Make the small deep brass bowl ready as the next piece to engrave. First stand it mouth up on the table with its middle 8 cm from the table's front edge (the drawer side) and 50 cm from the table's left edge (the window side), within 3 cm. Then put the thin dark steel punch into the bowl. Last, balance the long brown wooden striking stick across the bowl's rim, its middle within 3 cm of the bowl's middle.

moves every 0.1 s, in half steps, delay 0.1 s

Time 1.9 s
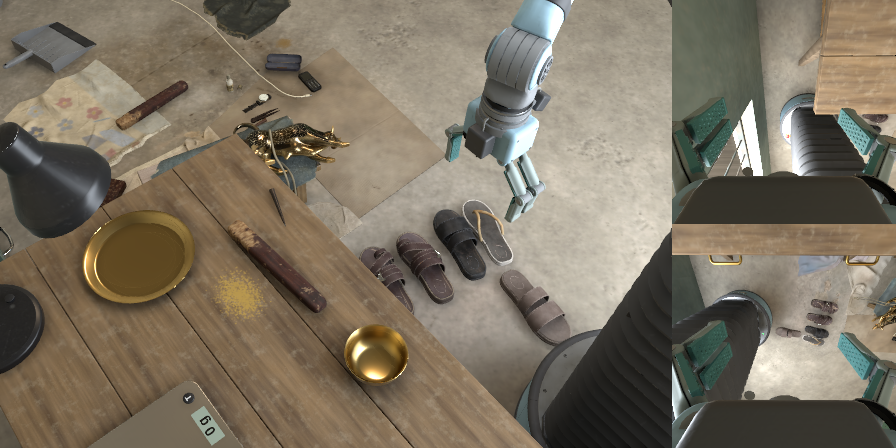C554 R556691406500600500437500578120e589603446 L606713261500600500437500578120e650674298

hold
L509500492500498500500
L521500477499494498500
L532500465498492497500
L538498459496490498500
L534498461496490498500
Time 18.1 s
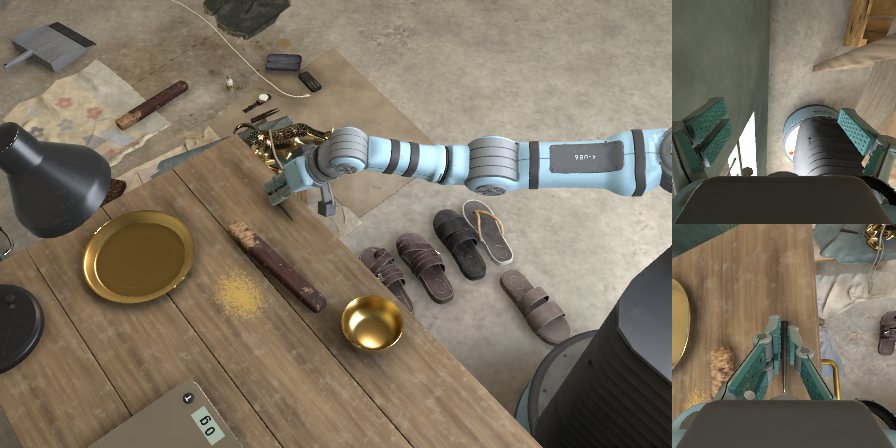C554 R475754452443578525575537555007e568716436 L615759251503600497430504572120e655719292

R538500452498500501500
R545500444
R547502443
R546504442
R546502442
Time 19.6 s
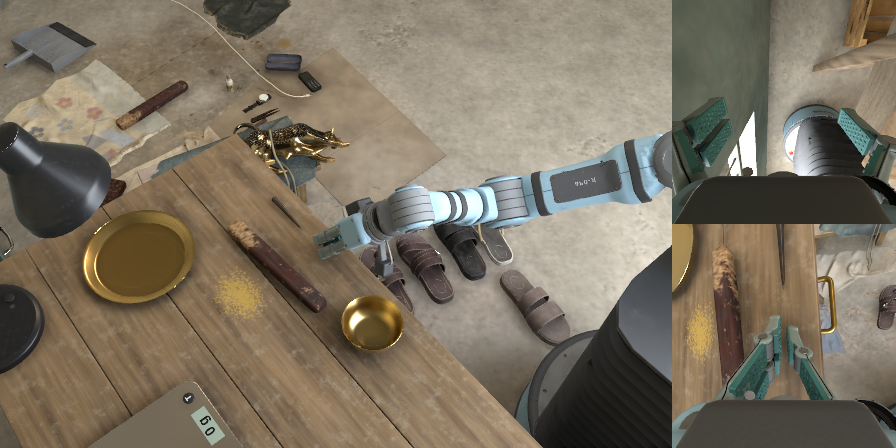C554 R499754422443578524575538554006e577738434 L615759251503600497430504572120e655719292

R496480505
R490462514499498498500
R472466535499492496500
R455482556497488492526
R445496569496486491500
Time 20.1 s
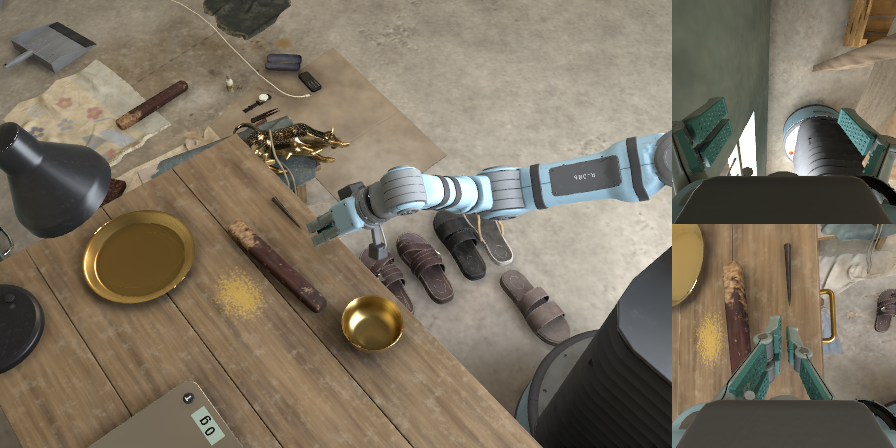C554 R495748426444580522574536557006e574734436 L615759251503600497430504572120e655719292

R439502575496486493500
R441504571497486495500
R449502564497486495500
R462502548498490497500
R476502532500494500500
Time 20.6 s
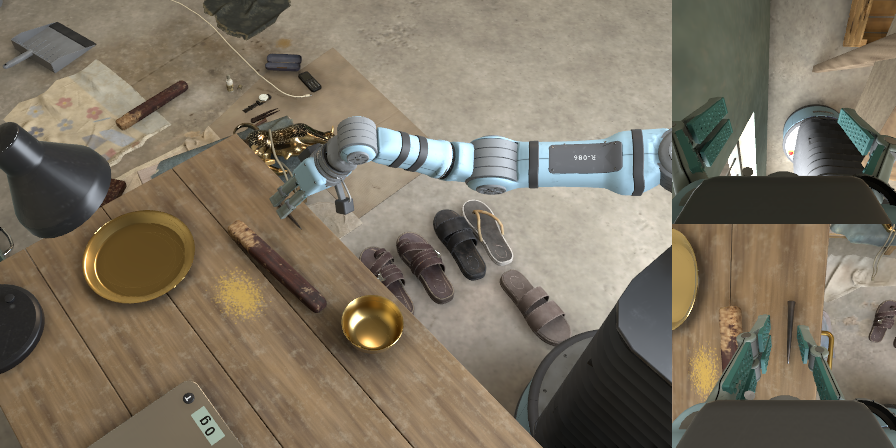C554 R482749442449585513570533564032e569718438 L615759251503600497430504572120e655719292

R487500516
hold
hold
hold
hold
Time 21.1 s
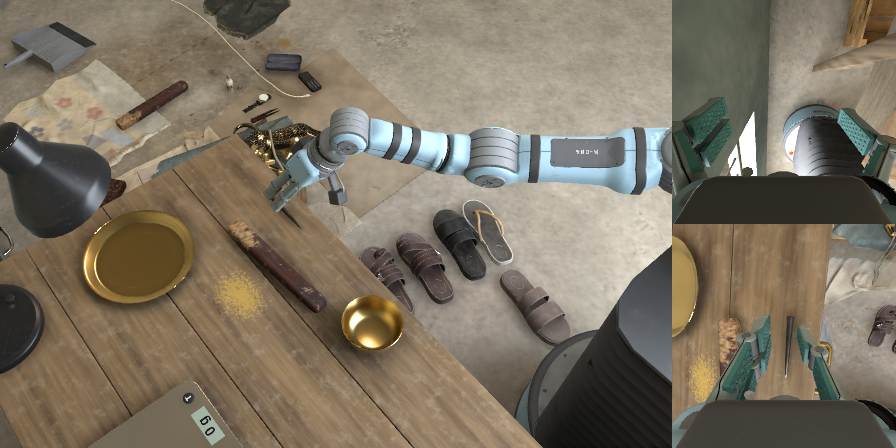C554 R478749447448585511568533566032e567712437 L615759251503600497430504572120e655719292

hold
R500500500
hold
R500500500
hold
R500500500
hold
R498502501
R498504501
R498506504501500502500
R498508504502500503500
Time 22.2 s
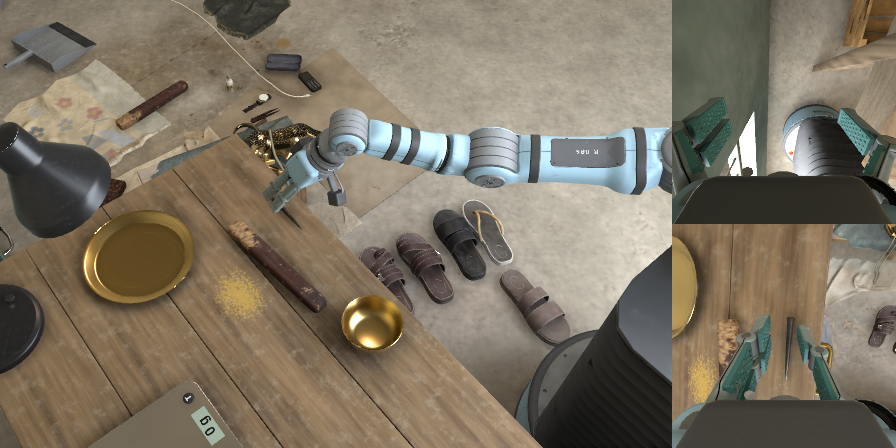C554 R478750447448585511568533565032e567712437 L615759251503600497430504572120e655719292

R498506504
R498506504501502504500
R498508504
R499510503
R501510502
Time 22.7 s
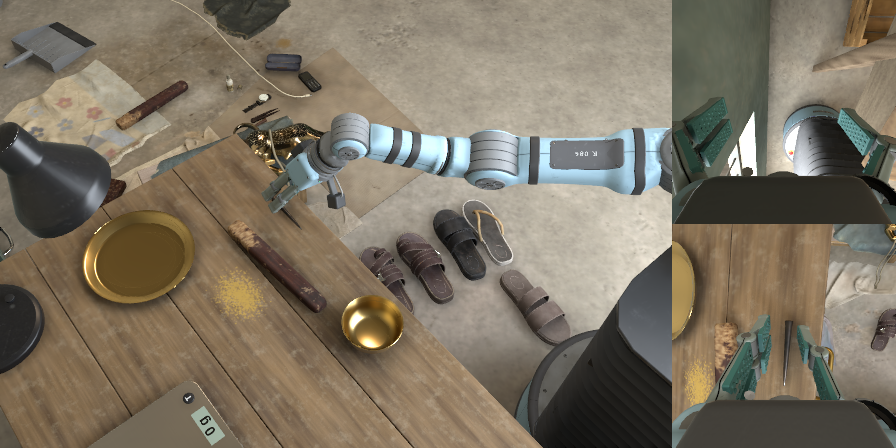C554 R477752448446583513568534565032e568714438 L615759251503600497430504572120e655719292

R500510500
R500510500
R500500500
hold
hold
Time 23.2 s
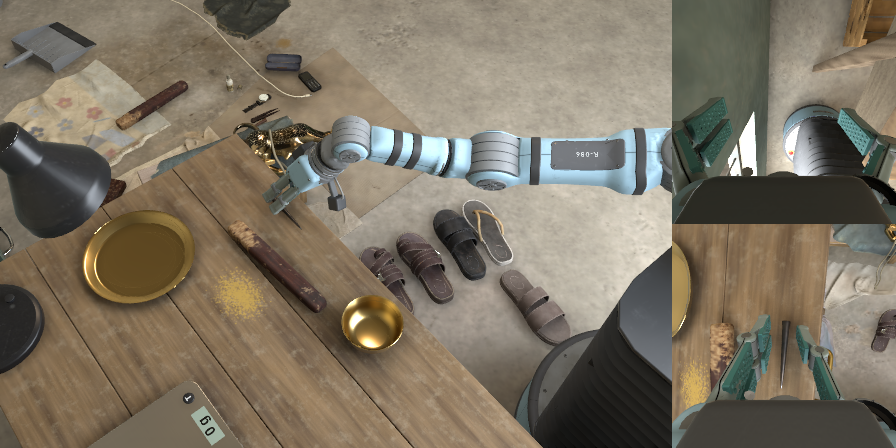C554 R477753448446583513568534565032e568715438 L615758251503600497430504572120e655719292

hold
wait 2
R500506500500500500485
R500512500500500500475
R499512498
hold
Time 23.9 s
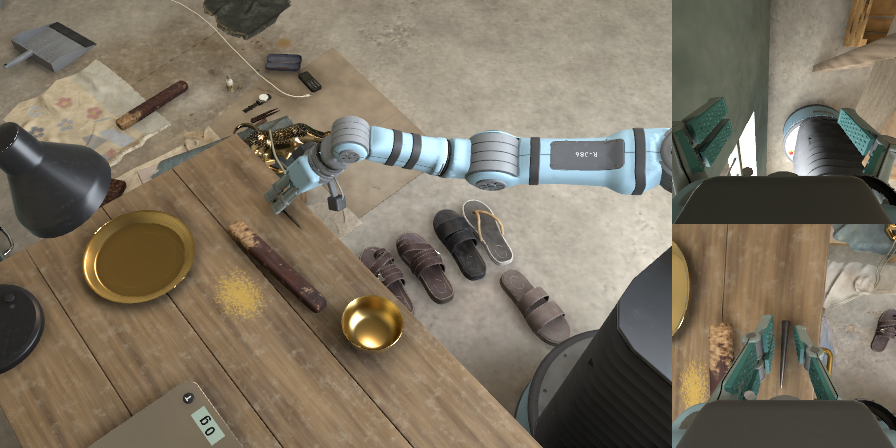C554 R477753448446583513568534565024e568715438 L615758251503600497430504572120e655719292

hold
hold
R505502492500500500497
R512502482
R520502472
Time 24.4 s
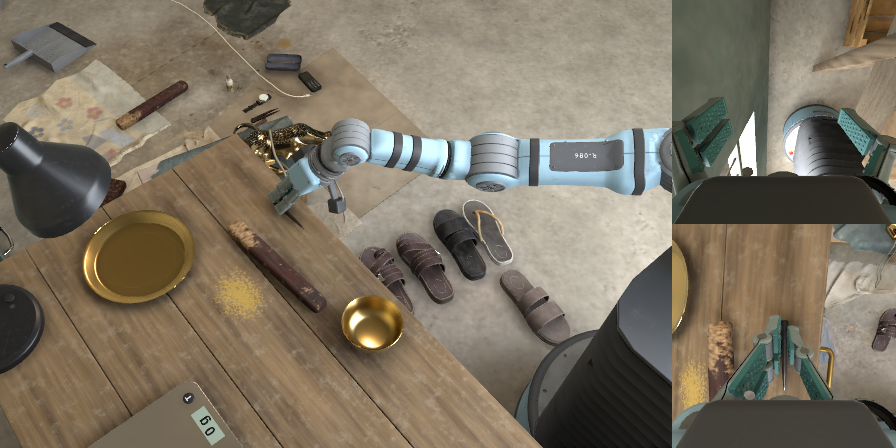C554 R478754447446583513568534565007e568716438 L615759251503600497430504572120e655719292

R528502463
R534502454
R540508448
R537508447501498497507
R537508447499498496497
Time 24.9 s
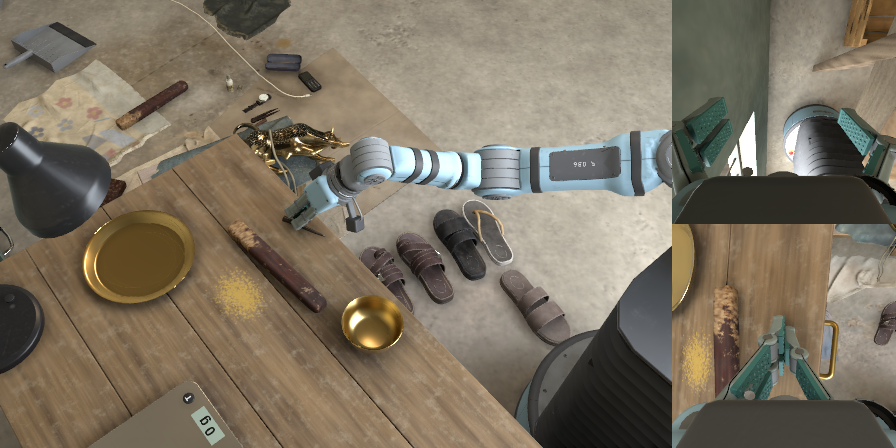C554 R486754436445582513567535565000e572727441 L615759251503600497430504572120e655719292

R535508451
R534508454498500497500
R529508460
R521508470
R511508481
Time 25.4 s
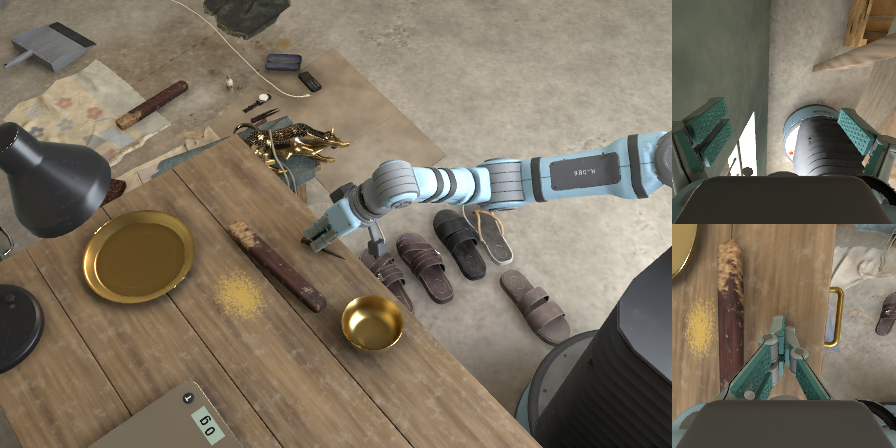C554 R495754424445582513567535566000e575733440 L615758251503600497430504572120e655719292

R505508492
hold
hold
R499500498
R499492498499500498514
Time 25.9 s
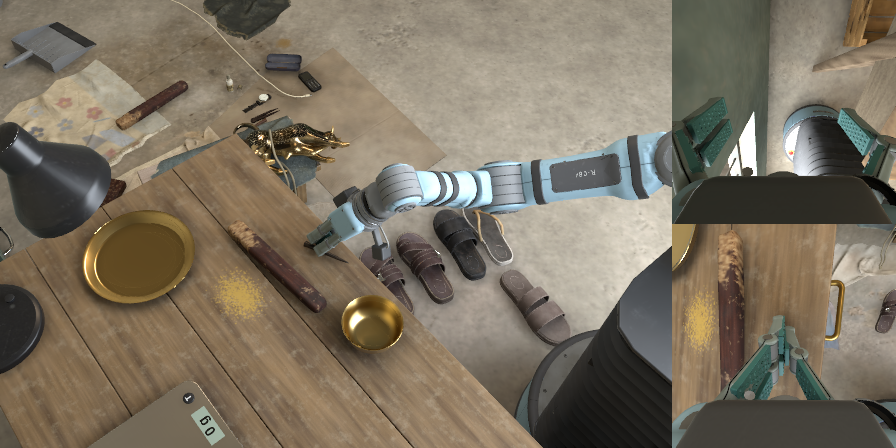C554 R496754423445583513567534566000e575734439 L615758251503600497430504572120e655719292

R500480500
R501474502501498497528
R500478500501488487500
R497486499503478475500
R497496499503468467500
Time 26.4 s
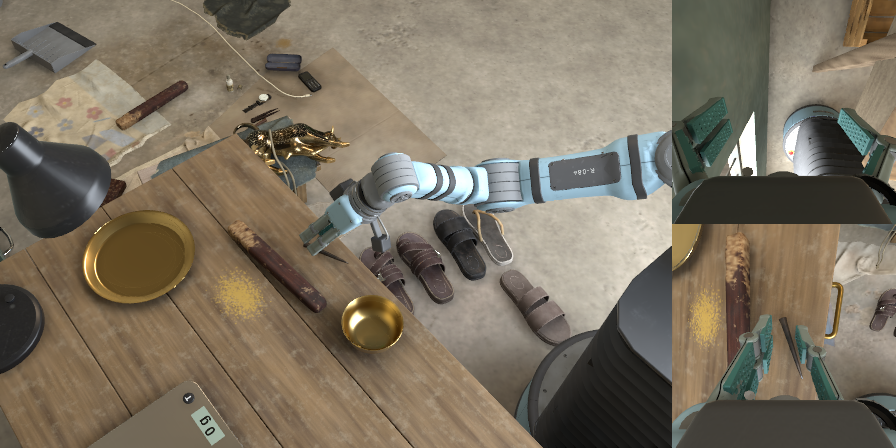C554 R496749423450586510566530569028e573731437 L615758251503600497430504572120e655719292

R497504499499464465500
R497506499497464466500
R499506498497468473500
R499506498497474481500
R500508500498484489500
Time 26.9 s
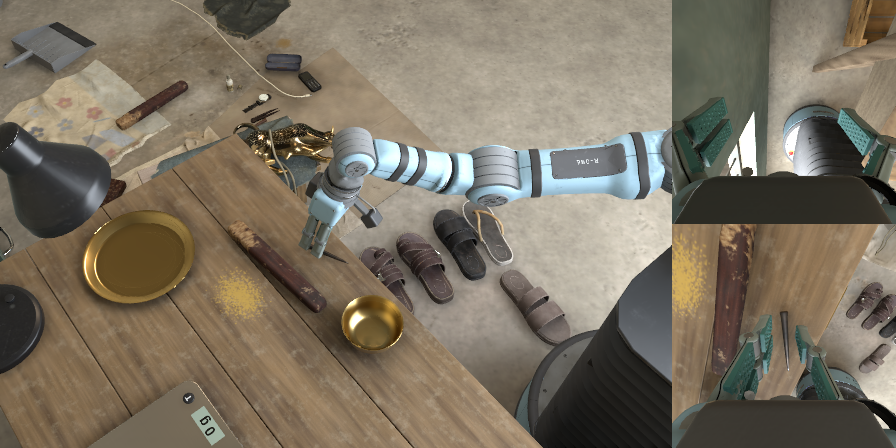C554 R495751423476597497548514587028e566714429 L615759251503600497430504572120e655719292

R500504500499492496500
hold
hold
hold
R500502500
R500506500501500502500
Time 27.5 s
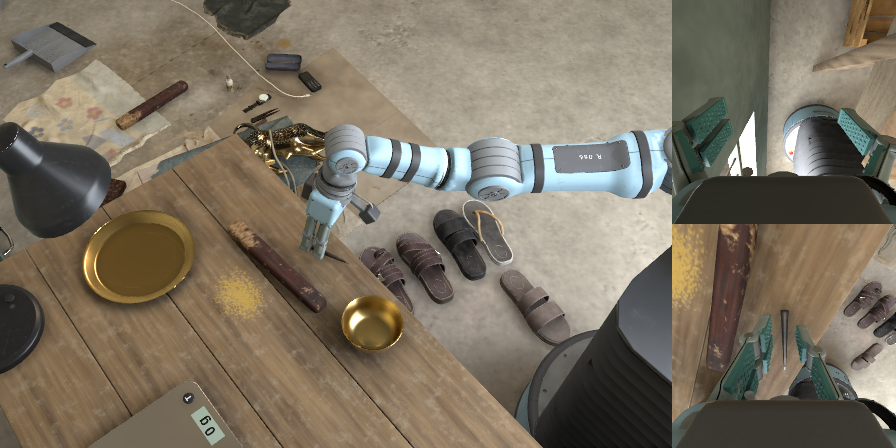C554 R495751423480598495544513589028e565708427 L615759251503600497430504572120e655719292

R497508499
R497508499499500503500
R500506500
R501508502
R501512502
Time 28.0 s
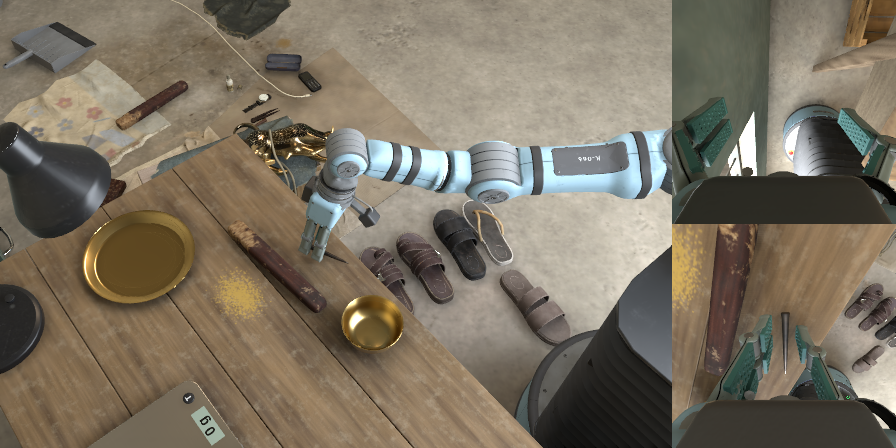C554 R494753422478597495543514589028e566711428 L615759251503600497430504572120e655719292

R500512500
R500510500
R500500500
hold
hold
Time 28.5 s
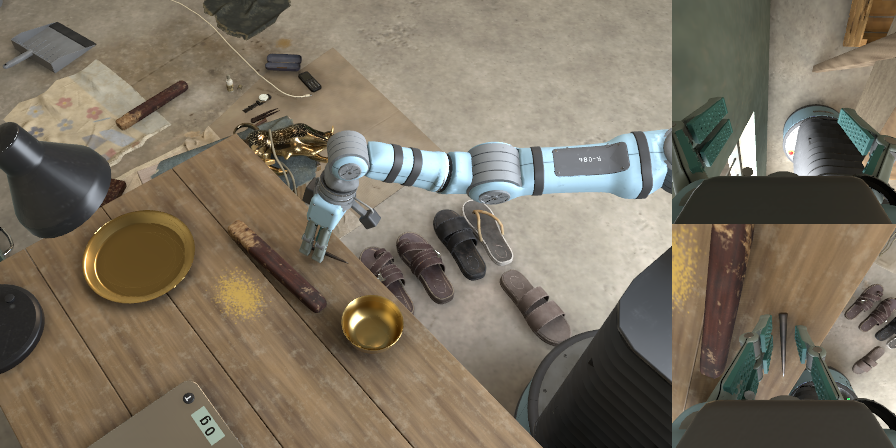C554 R495754423478597496543514589028e566712428 L615758251503600497430504572120e655719292

hold
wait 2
R500504500500500500489
R500508500500500500472
hold
hold
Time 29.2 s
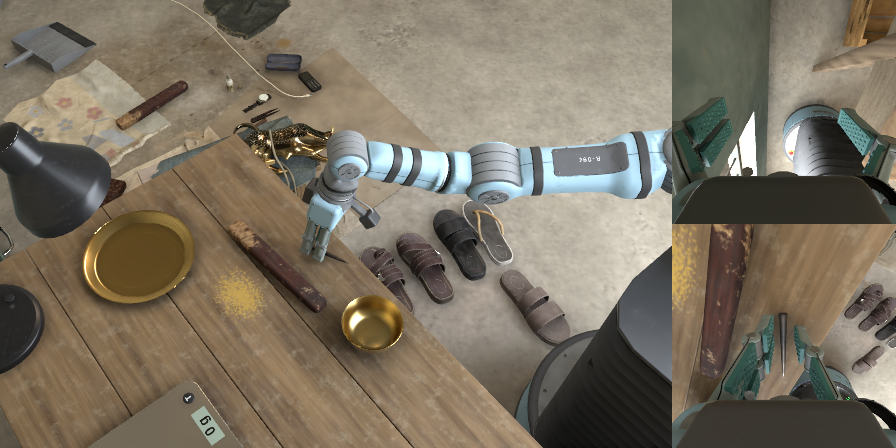C554 R495755423478597496543514589018e566712428 L615758251503600497430504572120e655719292

hold
R499502498
R499492498
R500480500500500500500
R500462500
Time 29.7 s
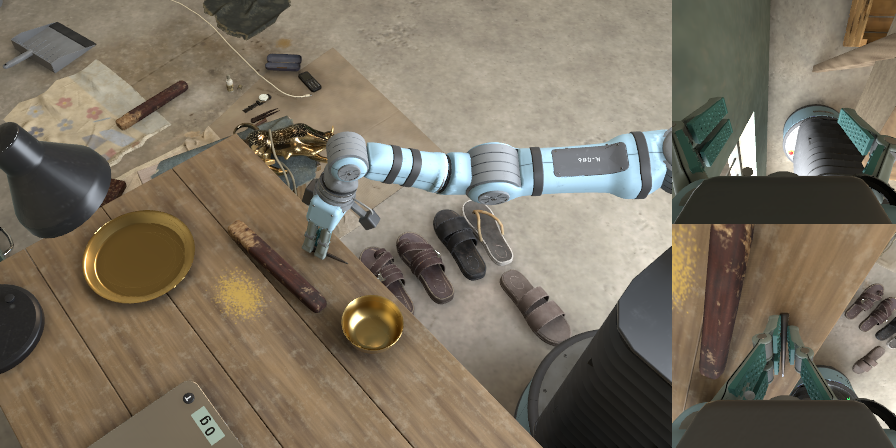C554 R494755422478597496543514589007e566711428 L615759251503600497430504572120e655719292

R501452502
R503464501
hold
hold
hold
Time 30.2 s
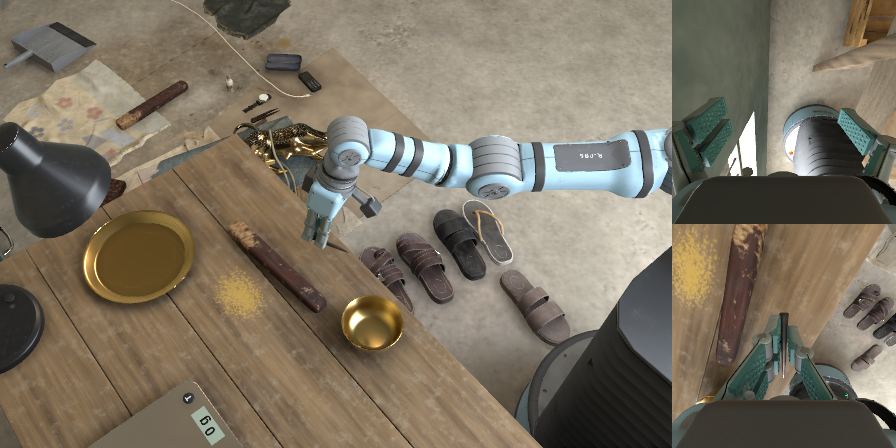C554 R495746423478597496543514589007e565707427 L615759251503600497430504572120e655719292

R510496482493506497500
R523490461488514496500
R534484442480520494500
R542482429475524490500
R546480425471526485500
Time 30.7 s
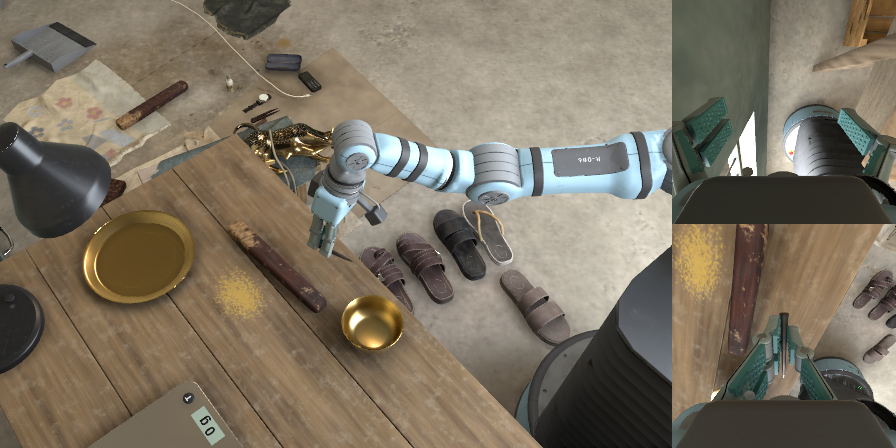C554 R498745416479597490551520584007e566712427 L615759251503600497430504572120e655719292

R545480423469526485500
R545482423467524486500
R543482427468522487500
R542484432470522486500
R540486433473522484500
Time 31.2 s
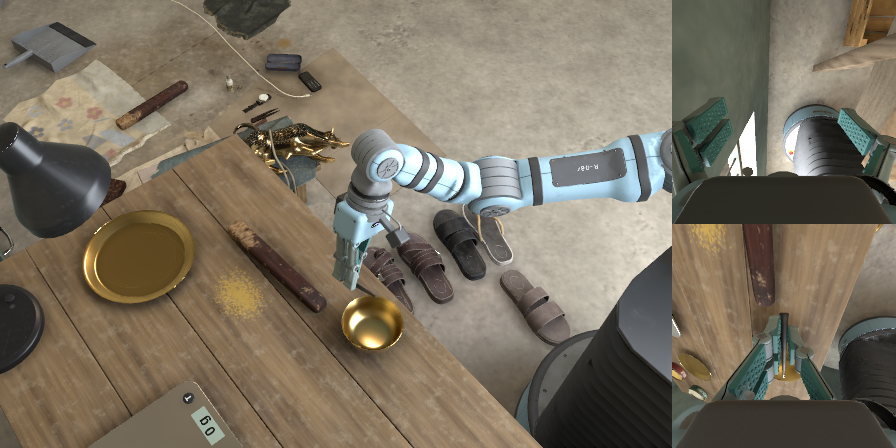C554 R509740398484595472569531565007e567719427 L615759251503600497430504572120e655719292

R535502444480518484500
R525520458490512485500
R515542476495506489500
R506554491
R502548499
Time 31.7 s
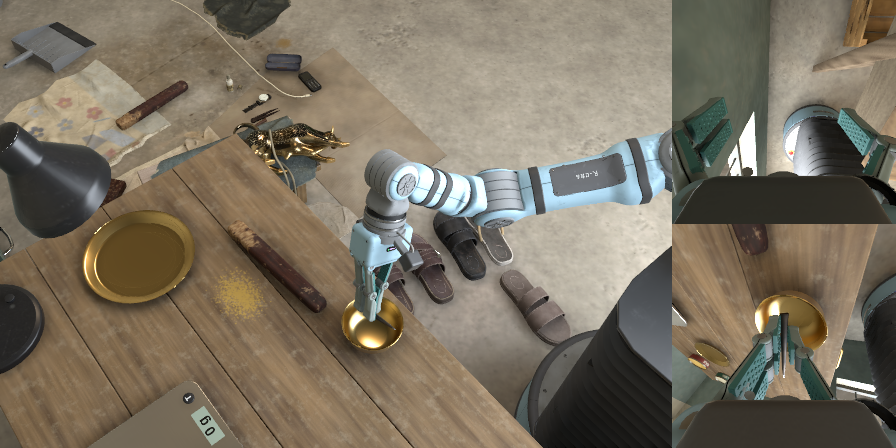C554 R517743384490591459582530548007e569724425 L615759251503600497430504572120e655719292

R500532500
R501516502
R501506502
hold
hold
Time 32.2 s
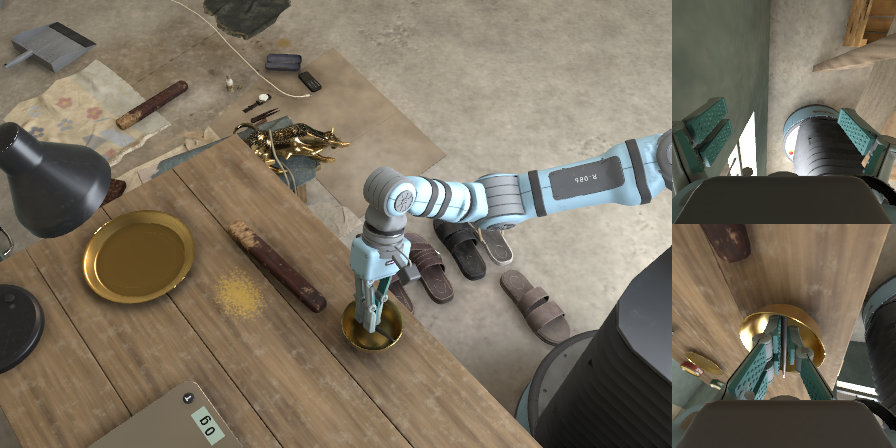C554 R517751384490591459582531548007e571729427 L615759251503600497430504572120e655719292

R500498500500500500512
hold
hold
hold
R500496500
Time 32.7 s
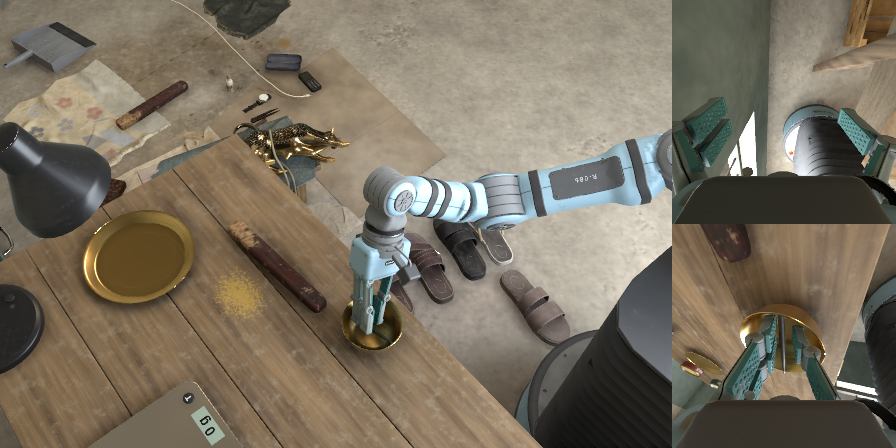C554 R517751384490591459582531548020e571729427 L615759251503600497430504572120e655719292

R500476500
R498454501501500502500
R485442510505500508500
R468446523511498514500
R445472540523496521500
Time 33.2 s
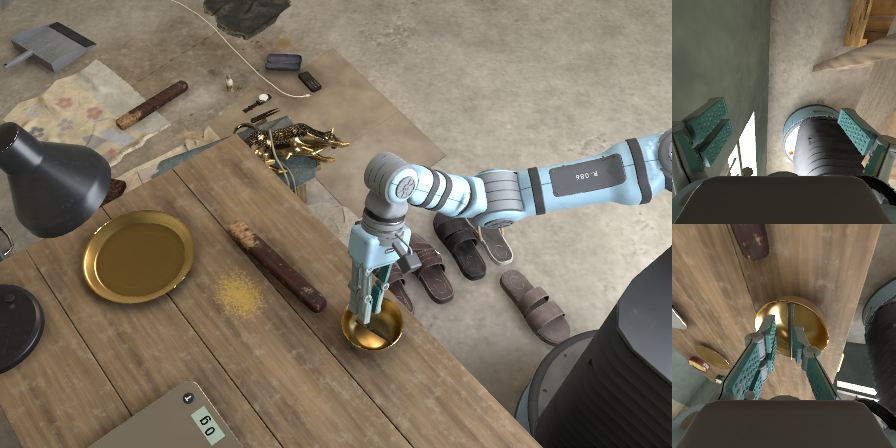C554 R515741385487591461581532549020e569724425 L615759251503600497430504572120e655719292

R427498552535496528540
R415512560541494533540
R413516564543494537540
R410516568545494535536
R411516565545496535500
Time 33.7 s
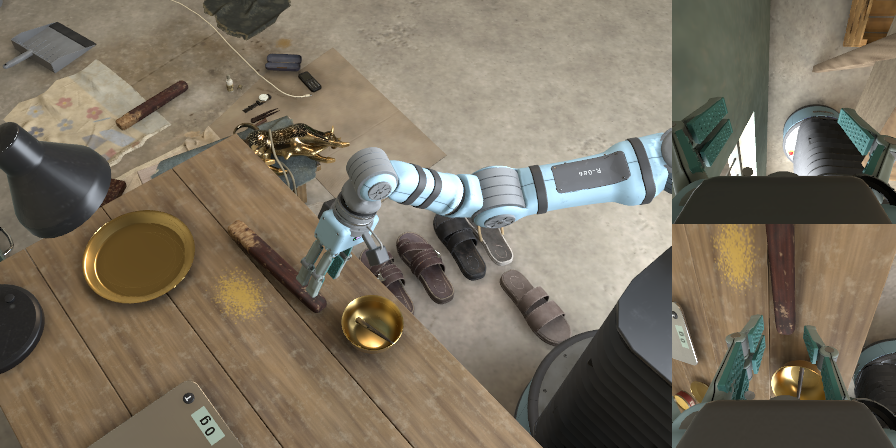C554 R495742400466593488570534563058e567717420 L615759251503600497430504572120e655719292

R418514558542496532500
R428512551537496528500
R446508538530496524500
R461506525521498517500
R480502513
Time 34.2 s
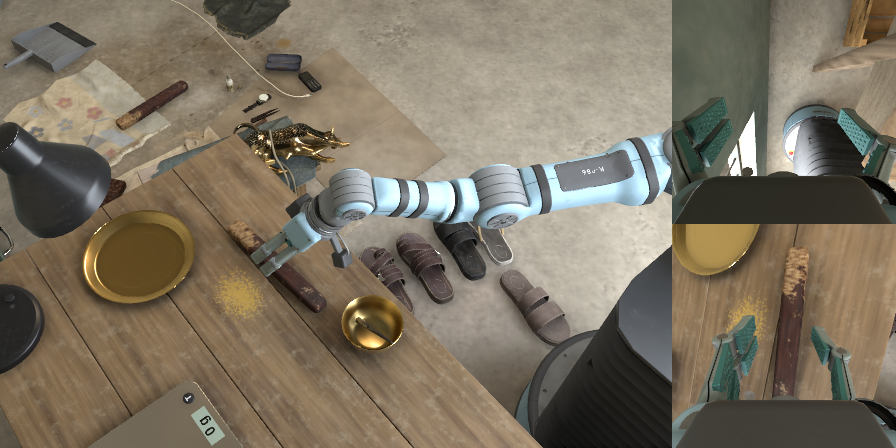C554 R478745412446583514560527575066e566711416 L615759251503600497430504572120e655719292

R492500505
R498500501502500503500
hold
R500500500
R500502500
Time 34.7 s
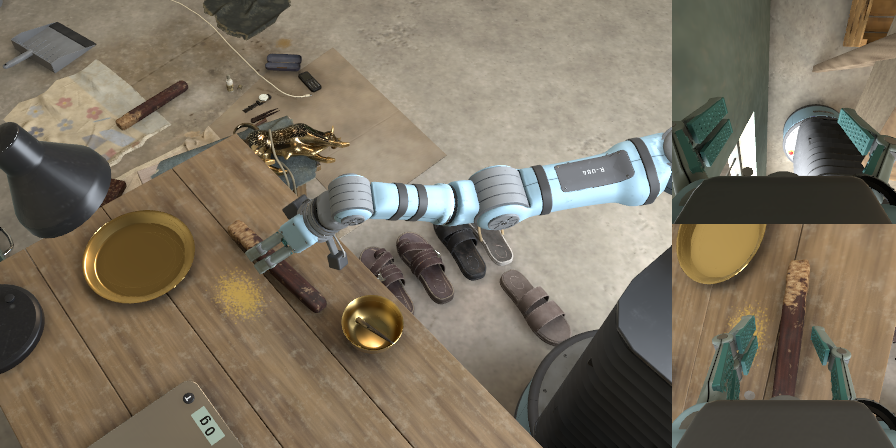C554 R476745413444581516559526576066e566711415 L615759251503600497430504572120e655719292

R502516496500498500500
R506530494
R504534495500498500500
R502530499
R500518500
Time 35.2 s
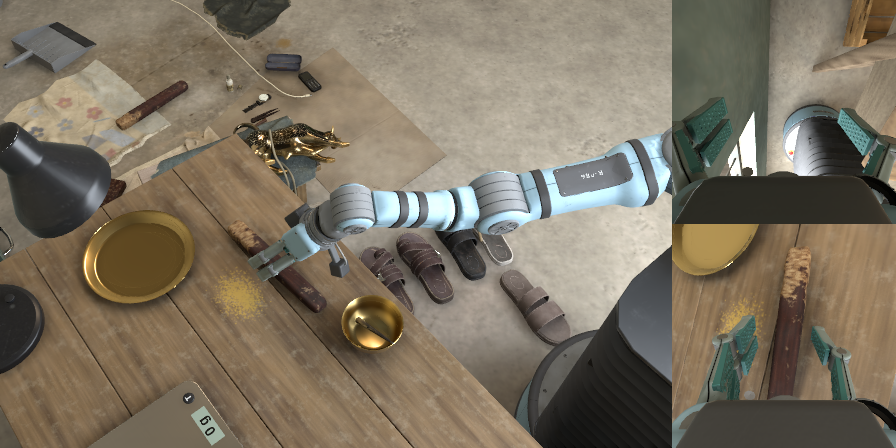C554 R477751413443581516558526577066e567715416 L615759251503600497430504572120e655719292

hold
hold
R502498499500500500460
R500498500500500500460
R500500500500500500460
R500500500500500500460
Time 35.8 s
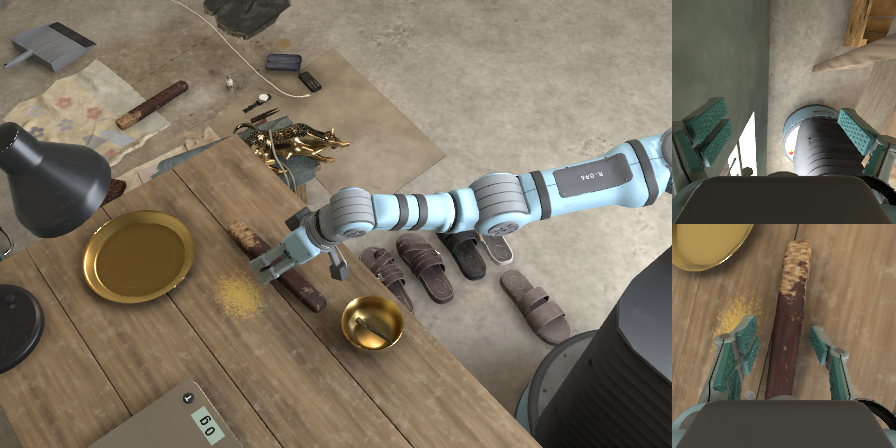C554 R477753413443581516558526577063e567716416 L615759251503600497430504572120e655719292

R500500500500500500472
hold
R500498500
R500486500
R502470499
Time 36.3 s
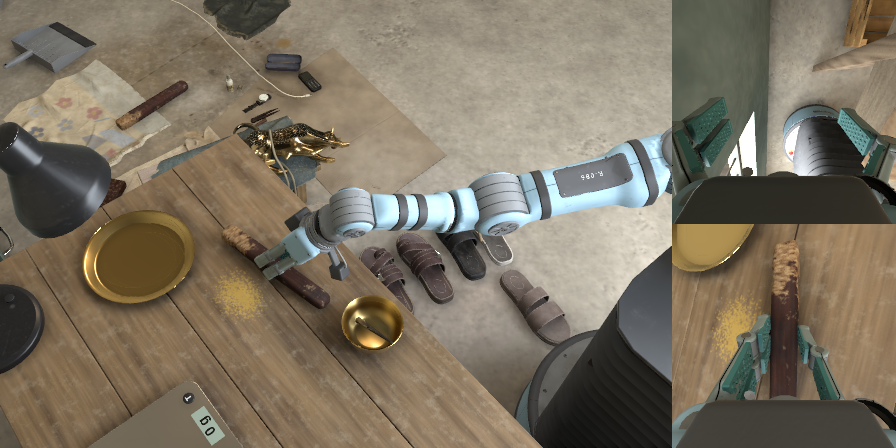C554 R476753413444581516558526577032e567716416 L615759251503600497430504572120e655719292

R506456498
R508452497
R508458495
R507470493
hold
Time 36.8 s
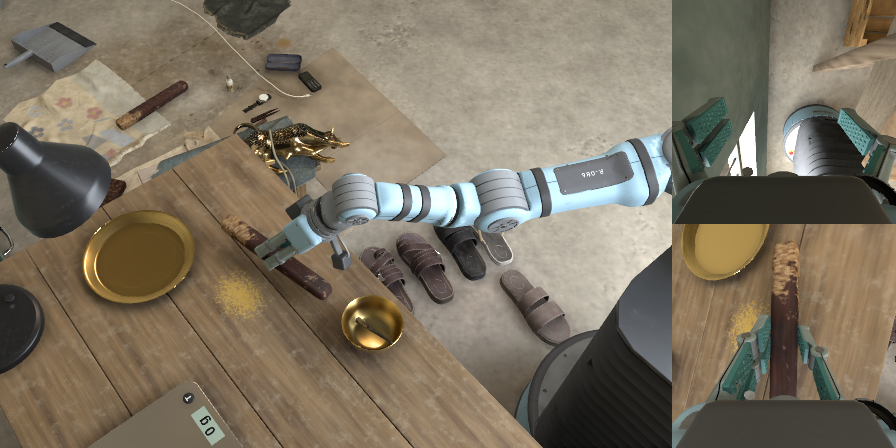C554 R478743412444581515558526577032e567713415 L615759251503600497430504572120e655719292

R502494499
hold
hold
R513486491500492500500
R527476483499486498500
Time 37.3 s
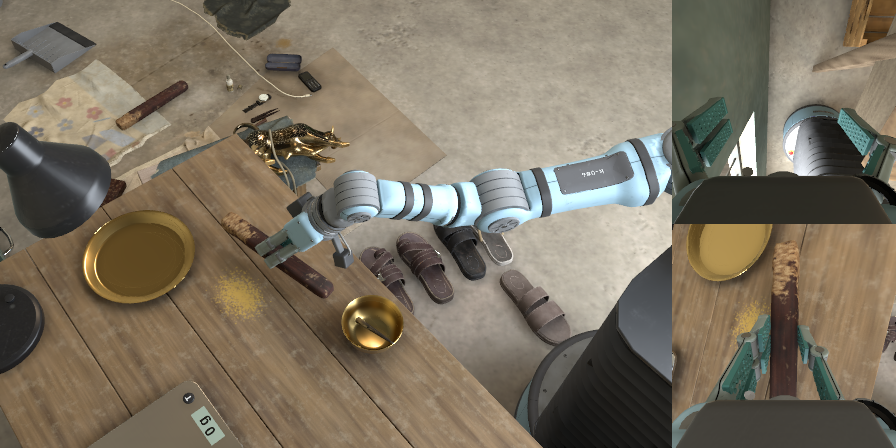C554 R478741411444581515558526577032e567713415 L615759251503600497430504572120e655719292

R544478469499476496500
R558488457500468493500
R568494451500462493500
R570496450498460494500
R570496450498460494500
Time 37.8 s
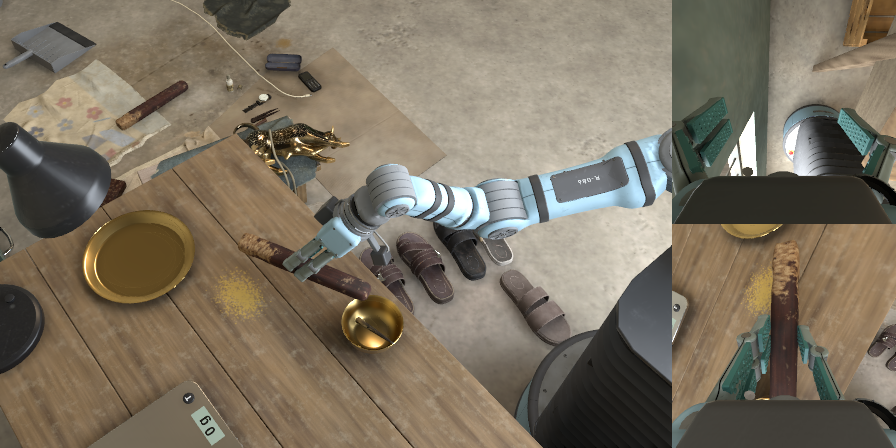C554 R492737402443582501537525590032e569724419 L615759251503600497430504572120e655719292

R570496450499460496500
R570496450499460498500
R569496448497460499500
R565496450498462501500
R560500456498466501500
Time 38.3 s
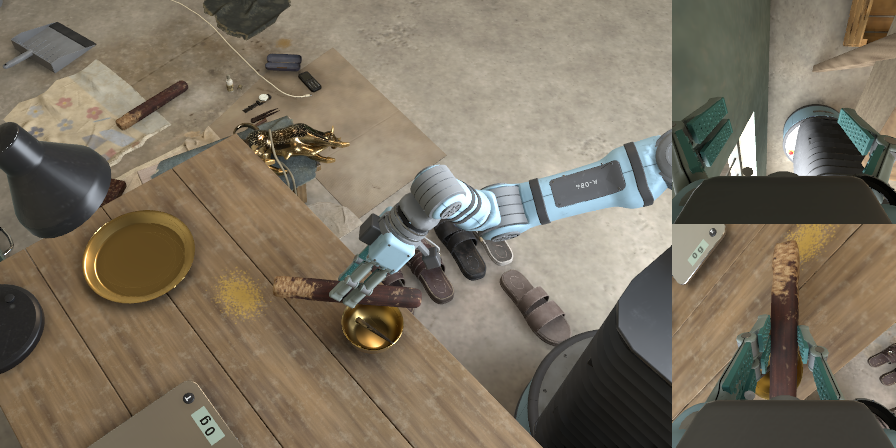C554 R510736389446582481504525597032e573732424 L615759251503600497430504572120e655719292

R550512463497472502500
R541522471497476502500
R524528482
R510526493500494500500
R503516498
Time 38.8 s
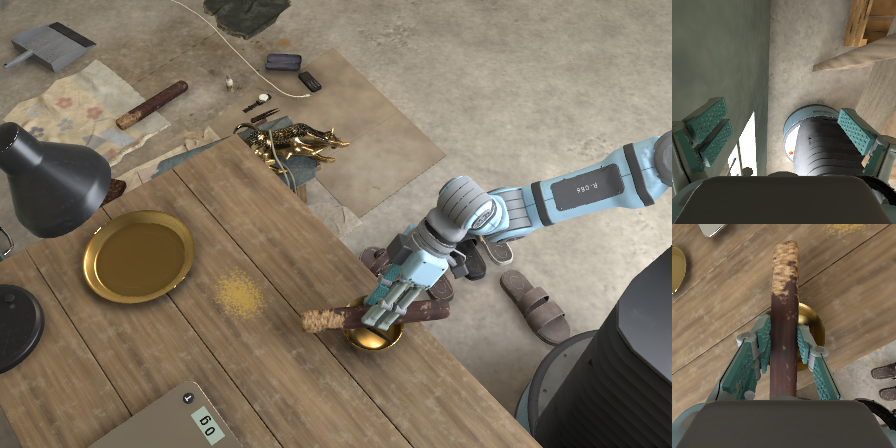C554 R520740381449581470485526595032e576739427 L615759251503600497430504572120e655719292

hold
hold
R500498500
R500498500500500500522
hold
hold
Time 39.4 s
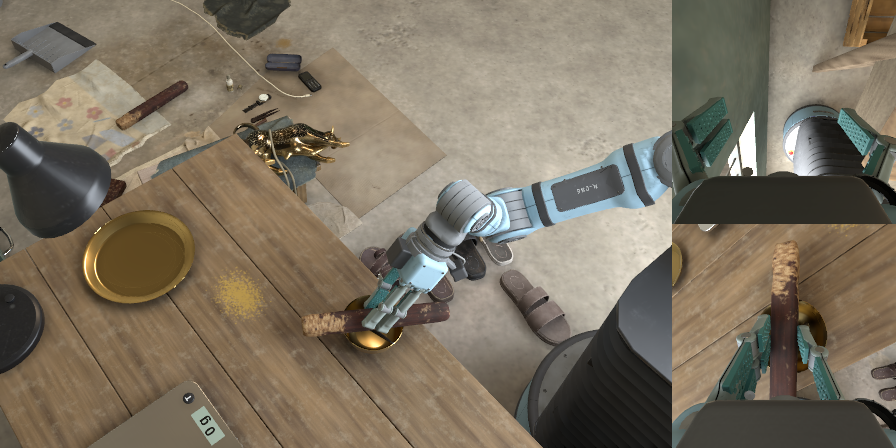C554 R520742381449581470485526595035e577740428 L615759251503600497430504572120e655719292

hold
R500496500
R500474500
R500450500
R504432502496498501500
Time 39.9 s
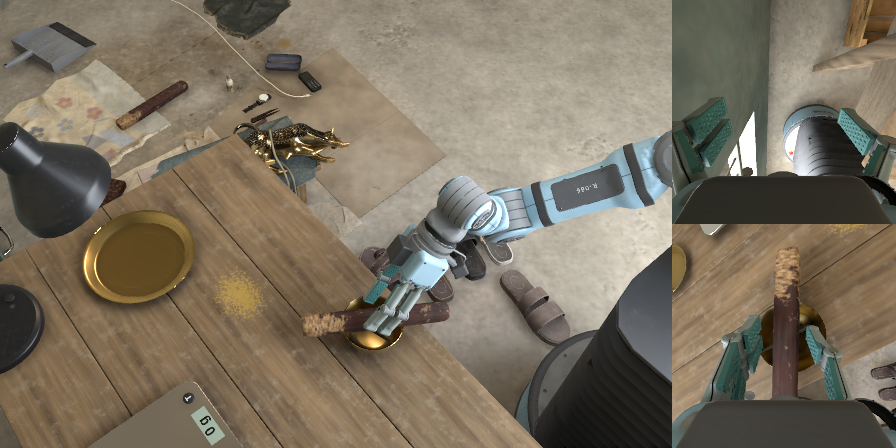C554 R520738381449581470485526595054e576739427 L615759251503600497430504572120e655719292

R509428506491496504540
R512424511487494506540
R515428512487494506540
R514440510487494506540
R510456508491496504533
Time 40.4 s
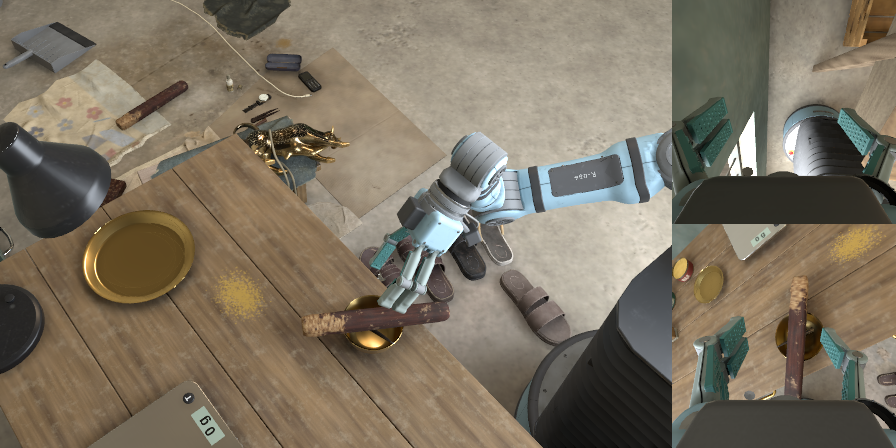C554 R523720383447576461480533592097e571729430 L615759251503600497430504572120e655719292

R506476506495498503500
hold
R500500500
hold
hold
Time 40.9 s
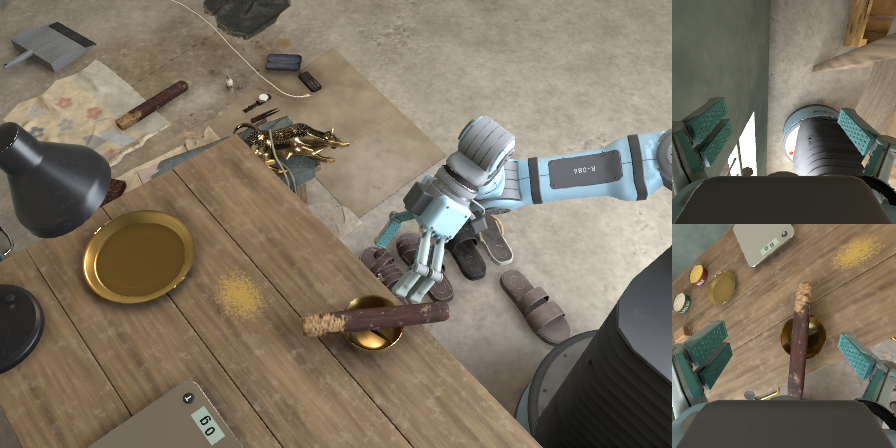C554 R524715384447573458478536591120e570726433 L615759251503600497430504572120e655719292

hold
hold
hold
hold
hold
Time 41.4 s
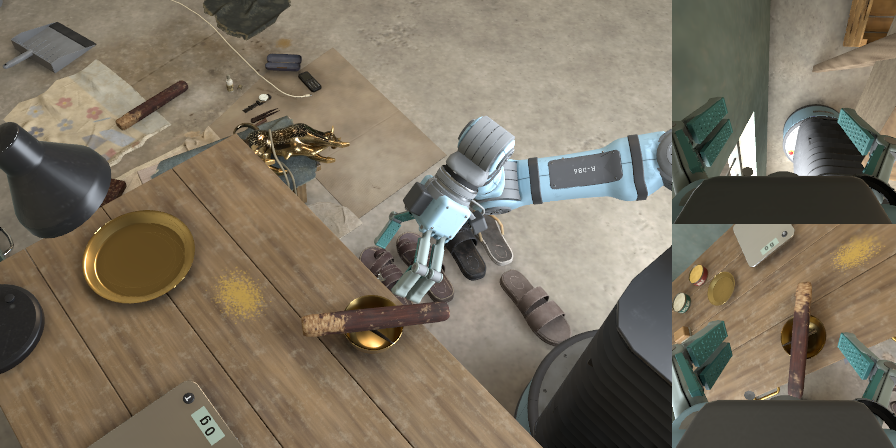C554 R524715384447573458478536591120e570726433 L615759251503600497430504572120e655719292

hold
hold
hold
hold
hold
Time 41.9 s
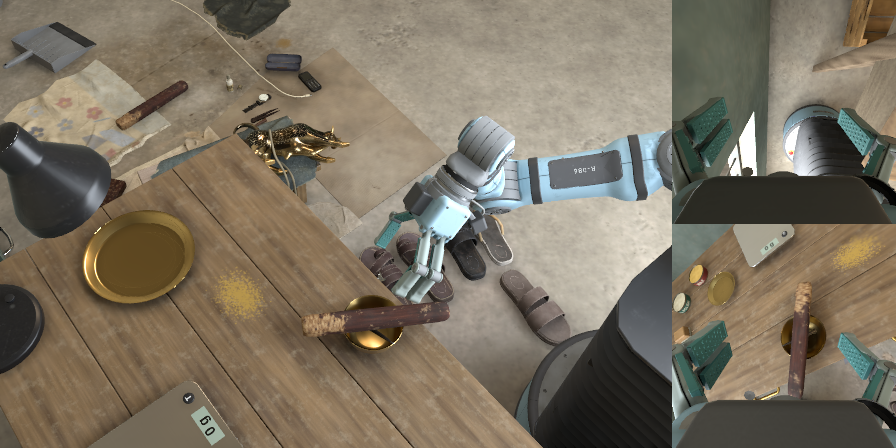C554 R524715384447573458478536591120e570726433 L615759251503600497430504572120e655719292

done
